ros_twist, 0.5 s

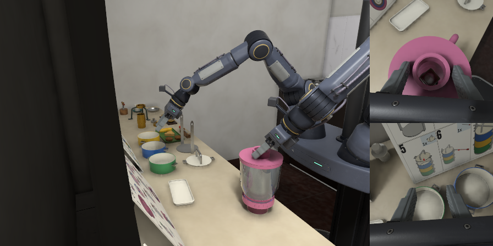R 682 -342 190, 61 -17 -78, -27 -96 0, 46. L 455 95 214, 32 -56 -76, -87 -50 0, 66. Base. Camera 937 769 572, -30 -90 -31, -94 33 -3

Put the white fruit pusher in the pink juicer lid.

right_twist: {linear: {x: 0.000, y: 0.000, z: 0.000}, angular: {x: 0.00, y: 0.00, z: 0.00}}
right_gripper: {position: 0.046}
left_twist: {linear: {x: -0.011, y: 0.030, z: 0.057}, angular: {x: 0.00, y: 0.00, z: 0.00}}
left_gripper: {position: 0.066}
cmd_vel: {linear: {x: 0.000, y: 0.000}, angular: {z: 0.000}}
